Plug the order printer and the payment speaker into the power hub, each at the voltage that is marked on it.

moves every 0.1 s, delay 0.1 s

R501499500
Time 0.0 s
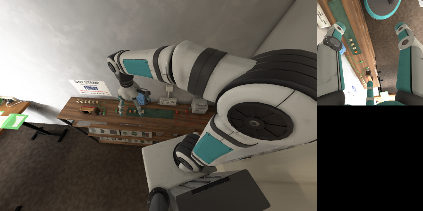C555 R463620339500600500404500472158t500410647i585472647m553573647r447573647l415472647e535528273

R501501500
R502505500e500505500
R502509499e501511499
R502514499e501516499
R501518500e500519500
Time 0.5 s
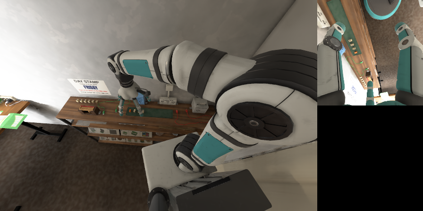C555 R463620338500600500404500472158t500410647i585472647m553573647r447573647l415472647e535528273

R501523500e499521501
R501526500e499521501
R502523500e499521501
R502520500e500521500
R501520500e500521500
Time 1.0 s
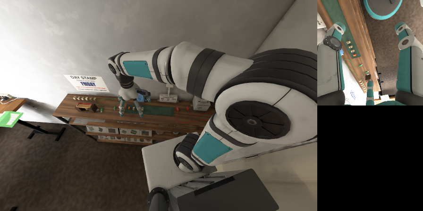C555 R463622339500600500404500472158t500410647i585472647m553573647r447573647l415472647e535528273

R501521500e500521500
R501520500e500521500
R501520500e500521500
R501520499e500521500
R502519499e500521500
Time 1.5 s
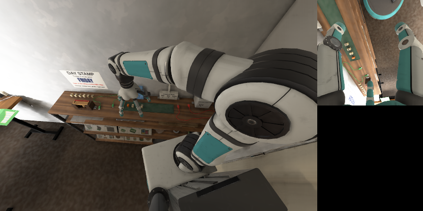C555 R463622338500600500404500472158t500410647i585472647m553573647r447573647l415472647e535528273

R502520500e500521500
R501521500e500521500
R501521500e500521500
R501520500e500521500
R501519500e500521500
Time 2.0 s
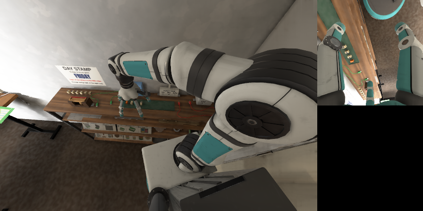C555 R463622339500600500404500472158t500410647i585472647m553573647r447573647l415472647e535528273

R501520500e500521500
R502520500e500521500
R502520500e500521500
R501520499e500521500
R501520499e500521500
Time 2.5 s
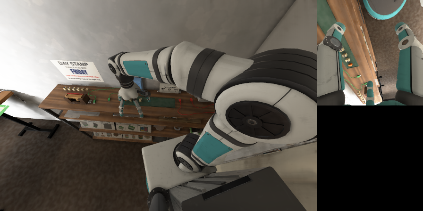C555 R463622338500600500404500472158t500410647i585472647m553573647r447573647l415472647e535528273

R501517500e501521499
R501512500e501520499
R501507500e501512499
hold
hold
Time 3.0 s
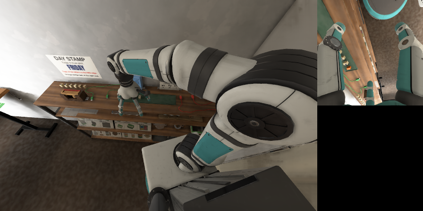C555 R463620339500600500404500472158t500410647i585472647m553573647r447573647l415472647e535528273

hold
hold
R502500500
R505501502t500504500i496501500m498497500r502497500l504501500
R509502505500501500500t500507500i493502500m496494500r504494500l507502500
R516502509500503500500t500510500i491503500m494492500r506492500l509503500
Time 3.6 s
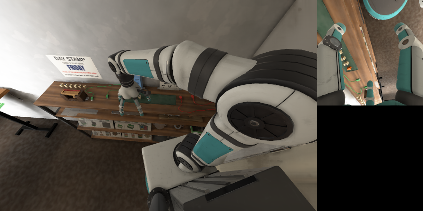C555 R465620340500600500404500473156t500414647i581473647m550569647r450569647l419473647e535528273

R522502512500504499500t500510500i491503500m494492500r506492500l509503500
R528503516500505499500t500508500i490503500m494492500r506492500l510503500
R533504518500505499500t500506500i490503500m494492500r506492500l510503500
R536504518500506499500t500505500i490504500m494491500r506491500l510504500
R536505518500507499500t500506500i490504500m494491500r506491500l510504500
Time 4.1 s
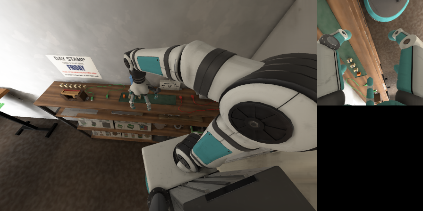C555 R480622348501600499402501482126t500427647i566478647m541556647r459556647l434478647e537528271

R535506519500507499500t500507500i490504500m494491500r506491500l510504500
R535507518499507498500t500507500i490503500m493491500r507491500l510503500
R536508518498508498500t500508500i489503500m493491500r507491500l511503500
R536509518498508498500t500508500i489503500m493491500r507491500l511503500
R535509518498507498500t500509500i489504500m493491500r507491500l511504500
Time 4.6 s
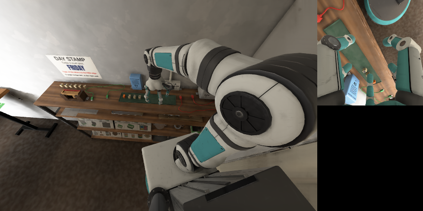C555 R499627358503600496400503496096t500439647i551483647m531543647r469543647l449483647e535528273

R534510518498507498500t500508500i489504500m493491500r507491500l511504500
R534511518498507499500t500509500i495502500m497495500r503495500l505502500
R535512517498507499500t500510500i494502500m497495500r503495500l506502500
R535512517498507498500t500511500m498496500r502496500
R534513517497506498500t500501499i498500499m499498499r501498499l502500499
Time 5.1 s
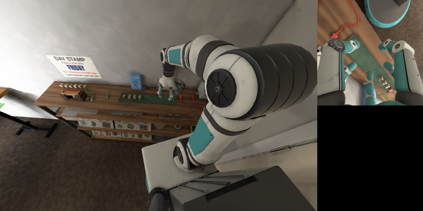C555 R517633368504599490401505509071t500454647i540487647m525534647r475534647l460487647e533528283

R533514518497506499500t500509498i487504496m492489496r508489496l513504496
R533515518497506500500t500503500i499500500m499499500r501499500l501500500
R532516517497506500500t500504501
R532517516498505499500t500501501
R531518516498504499500
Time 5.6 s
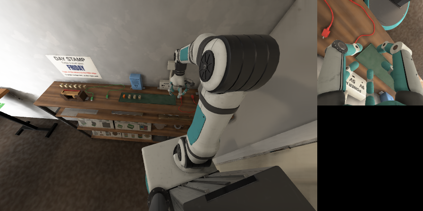C555 R535642377503599484402506520063t500459647i537488647m523531647r477531647l463488647e534531298

R530519516497503500500
R526520515497502500500
R521519512498501500500m500501500r500501500
R513515508499500500500
R507510505499500500500
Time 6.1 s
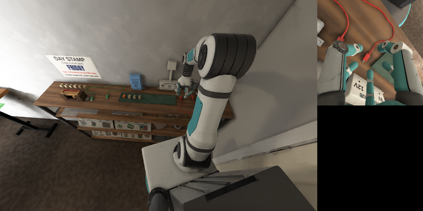C555 R547652384502598479403507523064t500460647i538488647m523532647r477532647l462488647e538537311

R503506502
R501503500500499500500
R501501499
hold
hold
hold
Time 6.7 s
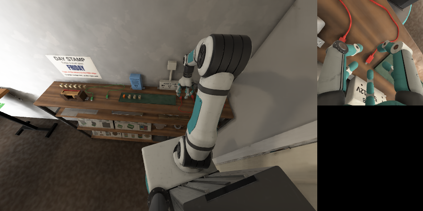C555 R548654385502597478403507522064t500460647i538488647m523532647r477532647l462488647e538538314

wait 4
R498502495499500500500t500504500i496501500m498497500r502497500l504501500
R495506491t500506500i495502500m497495500r503495500l505502500
R494511489499499500500t500506500i495502500l505502500
R494515489t500506500i495502500m497495500r503495500l505502500
R495518492t500504498i495502498m497496498r503496498l505502498
R496519495t500512495i484505493m490486493r510486493l517505493
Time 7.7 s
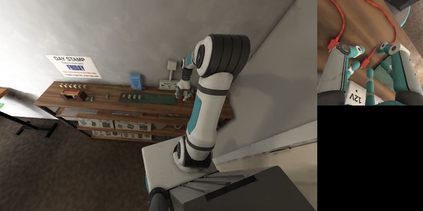C555 R545660381502597476402508521050t500468647i532490647m520527647r480527647l468490647e537538315

R498517498t500501500i499500500m499499500r501499500l501500500
R500514499501501500500t500505499i493502498m496494498r504494498l507502498
R500509499t500495503i506498504m504506504r496506504l493498504
R500506499i504499502m503504502r495505503l493499503
Ri505498502r493507504l490499504
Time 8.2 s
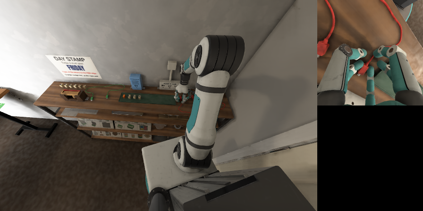C555 R544667381502597477403507522037t500472646i526492645m516522645r487520643l478491643e537540317

Rr492508505l489499505
Rr491510505l487499505
Rr490511506l486498506
Rr489512506l485498506
R500502499r488513506l483498506
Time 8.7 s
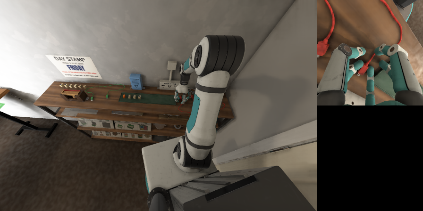C555 R544666381502597478403507522041t500469647i529490646m518525646r486520644l477491644e537540317

R500500499t500503500i499501500m499499500r492509505l489498505
R501501500t500506500i496502500m497496500r496505503l494499503
R501502501r499503501l497499501
Rt500506500i495501500m497496500r499502501
R500502502i495501500m497496500
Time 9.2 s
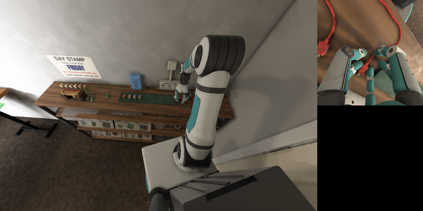C555 R544666381502597477403507522036t500476647i525492647m516521647r485522645l475491645e537539317

R500502502i495501500m497496500
Rt500507496i491503496m494492496r503494498l506503498
R500498500501500500500t500516492i481507489m488483489r510484492l518507492
R500493500502500500500t500521488i474509482m484478482r515477485l526510485
R500487500504500500500t500514492i482506488m489485488r511481488l520509488
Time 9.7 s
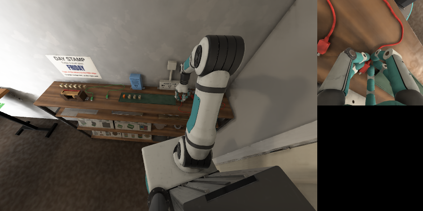C555 R544665381502598479403507522007t500491641i509497640m504507639r494516641l486490641e537539316

R498484500506501500500t500488506i512496508m509510508r494503506l493501506
R495483503511503500500i514495509r492504507l491501507
R492485506515504499500t500490505i510497507r490505505l488503505
R489491511518506500500i503499501m503504502r497498501l498504501
R486497516519507501500m500501501r499496500l502504500
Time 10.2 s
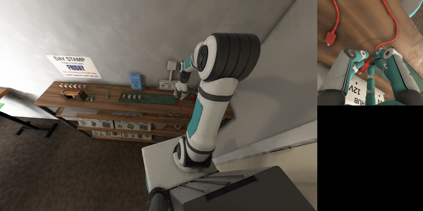C555 R540658385502600501404502529028t500480646i520493647m512516646r486521648l477492647e536533304

R487504516516507501500r501494499
R491509513511506502500r501494499l504504499
R495512511506503502500r501494498l504504498
R497513509502502501500t500502500i499500500m499498499r501495498l504503498
R499512506500501500500t500502499i498501499m498497498r502494497l506503497
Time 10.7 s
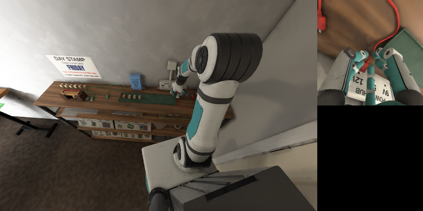C555 R535663393501598518407494537025t500480646i519494646m511516647r489518648l479492648e534534306

R500509505499500500500t500506497i492503496m495492495r506489494l511505494
R501505502t500509495i487504493m491488492r509484491l517508491
Rt500510494i485505491m491488492r509483489l518510489
Rt500507496i489504493r506483490
Rt500504498i492504496m496495497r504484492l512510492
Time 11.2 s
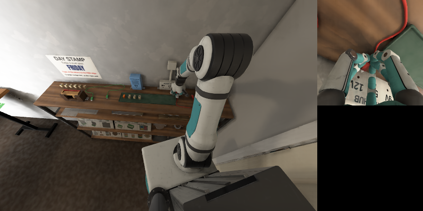C555 R535666394501599517407495537007t500488642i510495641m505506640r496516644l487490644e534535309

Rt500503499i494503497m497496498r503485493l511510493
Rm497497498r503486493
Rt500493504i508499505m506509506r495501502l495502502
Rt500491504i512498506m508511506r493503502l492502503
R500500498i515497506m508511505r489502502l490502502
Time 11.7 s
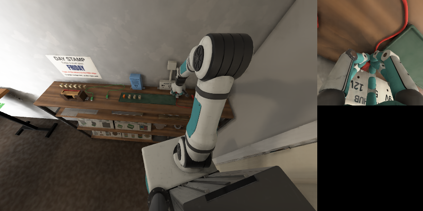C555 R535666395501599517407495537015t500483645i513495645m506508642r493518646l484490646e534535309

R500501497i514497504m508511505r491502501l492503501
Rt500498500i512497503m508511505r492500500l494504500
R500502497t500499500i511497503m508511505
Rm509511505r498499500l500502500
R500502498t500501500i504499502m505505504r501499500l502500500
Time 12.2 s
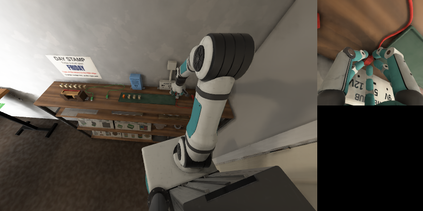C555 R535665394501599517407495537028t500478646i522493646m511516645r484519647l476494647e534535308

Ri499500500m502501502r503499499l504499499
R500503499t500508496i490503495m495493497r509491494l513502494
Rt500514492i481506489m490485490r514483488l521506488
R501502500t500516491i479507487m488483488r514481487l522508486
Rt500507497i487504493m494491494r507486492l515508491
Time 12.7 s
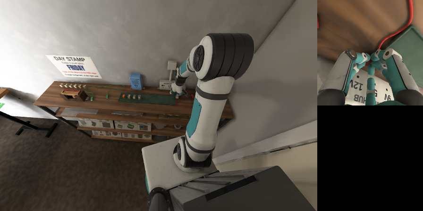C555 R535666394501599517407495537007t500490641i512496641m505508640r495514643l486490644e534535308

Rt500505497i488504492m494491493r506485490l515511489
R501499500t500507496i485505490m492489491r507483489l518512487
Ri486505491m493490492l517512488
Rt500506496i487505491r506484490l516511488
Rt500504497i489504492m494493494r504486491l515511489
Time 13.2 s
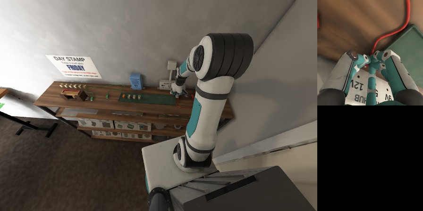C555 R535666394501599517407495537004t500491640i510496641m505506640r497513642l486490644e534535308

R500499499t500503498i490504493m495494495r503487492l513510490
Ri491503494m495495496r502488493l513510491
Rt500498501i497502498m499500499r498493497l506508495
hold
R501499500t500499501i495502498m498499499r499492497l507508495
Rt500503499i492503495m496495497r502488494l511509493
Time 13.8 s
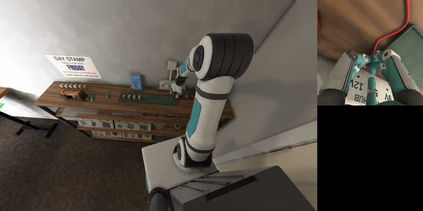C555 R535665394501599517407495537007t500490641i511496642m505507640r496515642l486491644e534535308

R501499499t500505497i489504493m494493495r504486492l514510490
Ri489504492m494493494
Rt500503498i490504494m495494495r503487493l513510491
Rt500502499i492503495m496496496r502489494l511510492
Rt500498501i496502498m499499499r499492497l507508495
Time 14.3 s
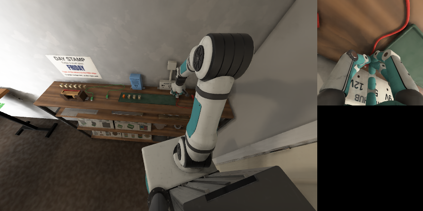C555 R535665394501599517407495537005t500491641i511496641m505506640r496514642l486490644e534535308

R501497498499500500500t500496502i499501499m500502501r499496498l505505496
R501493497497499500500t500485504i511497502m507511504r492505502l494501500
R501490497494498500500t500475505i523493504m514522506r484515504l481497502
R502488496491498500500t500474503i525492504m516524505r483517503l477496503
R503487495488498500500t500483501m512517503r487514502l481497502
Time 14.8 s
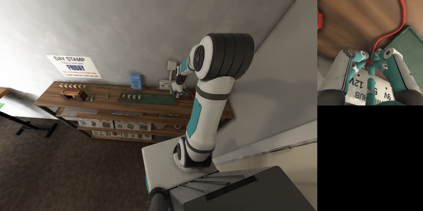C555 R535663393501599510407497536037t500471646i525492645m514520645r486522645l476490645e535535309

R504486496485497500500m507508501l490499501
R504488496485497501500t500498501
R503492496488498501500
R502496497491499500500
R501499497493499500500
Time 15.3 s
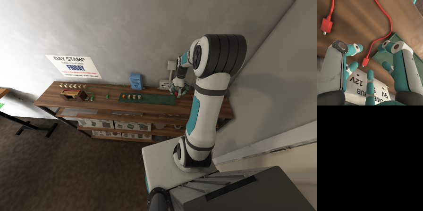C555 R537657391500599486405505531064t500460647i538487646m523532646r476533646l462488646e535538315

R501500498496499501500
hold
R501499499499500500500
hold
hold
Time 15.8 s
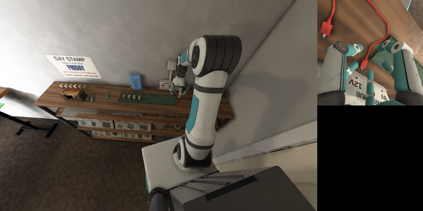C555 R537657390500598480405506530064t500460647i538487646m523532646r476533646l462488646e535540317

R499504500t500504499i497501500m498498500r502498500l503501500
R498509501500499500500t500506499i496502500m497496500r502497500l504501500
R498513502499499500500t500505500r502497500l504501500
R499515502498499500500t500504500i496501500m497496500r502496500l504501500
R499514501t500503500i496501500m498497500r502497500l504501500
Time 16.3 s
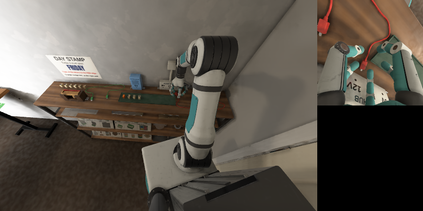C555 R536662391500598479405507529056t500465646i535489646m521529646r478530646l466489646e535542321

R500512501t500502500i496501500r502497500
R500508500499500500500t500502499i497501499m498497499r502498499l503501499
R500505501t500508497i489503496m493490496r507491496l511504496
R499504501t500502500i498501500m499498500r501499500l502501500
Rt500502501i498501501m499498501r501499501l501501501
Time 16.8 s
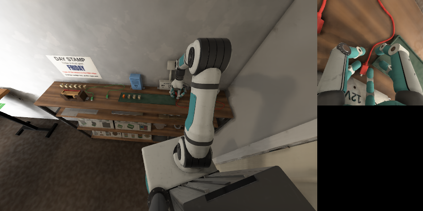C555 R536666392500598478405507529040t500472645i526491644m516521645r483523644l474492644e534544325

Rt500501502i500500502r500500502l500500502
Rt500502501l500500502
Rr500499502
Rt500506498i492502497m495493497r502496499l505502498
Rt500499500i499500500m500500501r500499501l499500501
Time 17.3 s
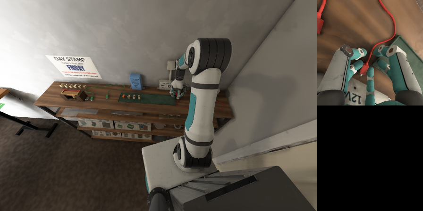C555 R536666392500598478405507529038t500473647i526492646m516522646r485522645l476492645e534544325

Rt500501501m500500501r499501502l497499502
R498502501t500503501i499501502m499500502r500499502l496499502
Rm498497500r501498501
Ri496501500m498497500r501497501
R499503502i499500499m499498499r499500500l499500500
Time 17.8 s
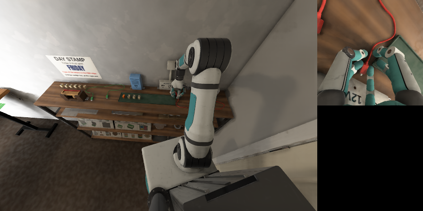C555 R536666392500598478405507529030t500478647i522493647m514519647r486520646l476491646e534544325

Rt500504498i495502497m496495497r502496498l504502498
Rt500507496i490503495m493491494r505492496l509504496
R498503502t500505497i493502497m495493496r503494497l507503497
R498503503t500503499i495502498m496495497r503494497l506504498
R498502504t500502500i497501499m497497499r502493497l505505498
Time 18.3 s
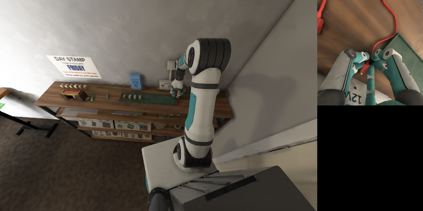C555 R536666393500598478405507529018t500484643i514495643m509512643r490518644l481491644e534545326

R498503505t500503499i496501498m497496498r503492497l506505497
Rt500493503i508497504m505507504r497499502l498503503
Rm506508505r497500503l496503504
Rm507509505r496499502l496504503
Rt500498501m503504502r497499502l497505502
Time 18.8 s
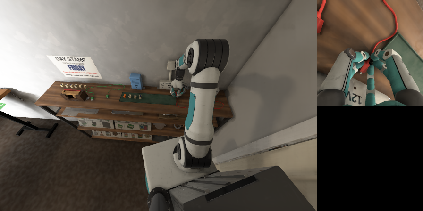C554 R536666395500598478405507529026t500479646i518494645m512517646r489519646l481491646e534545329

R498503504r497498502
R500502502501499500500r496498501
R503501499502499500500m499500500l496505501
R506500497502500500500r494498501l495506501
R510501494502500500500r494497501
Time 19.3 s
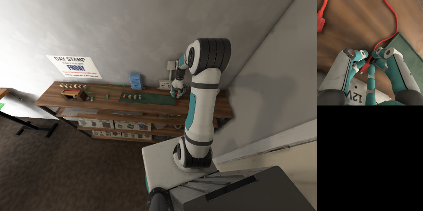C555 R537666392500598479404506528028t500479647i520493646m514518647r490519647l481492647e535543323

R512501494r494496501l496505501
R511501496
R509502497m500498500r495494500
R506502498m500498499r495493499l499504499
R504502498r495492498l500503499
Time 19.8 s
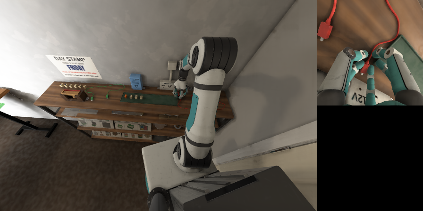C555 R541665391500598481404505528030t500478647i520493646m513519647r487521648l477494648e537542321

Rm499497499r496492498
Rr496492498l501504499
R502502498r497492498l502504499
Rm499497499r497491498
Rl503504499
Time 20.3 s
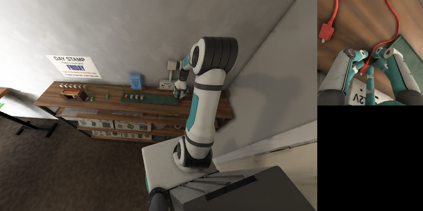C555 R542666390500598481404506528029t500478647i520493646m513518647r486519647l477493647e537542321

R501499499
R501497500t500502500i499500500m499498499r500493498l502503499
R501495501t500503499i498501499m497496498r504495497l505503497
R500494500t500506497i493503497m495493496r508492495l510505495
R500493500t500500501i499501500m500500501r502498499l503503499
